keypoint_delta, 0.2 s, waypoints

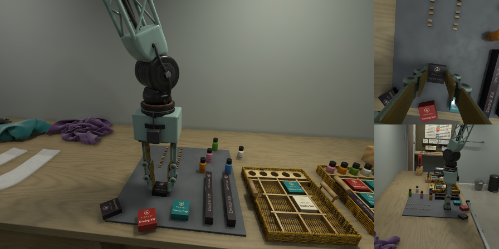R -76 398 474, -1 100 0, 99 1 -10, 46. Base. Camera 442, 1 39 92, 100 -2 0

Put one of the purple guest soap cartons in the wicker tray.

R500496500508501499493501501
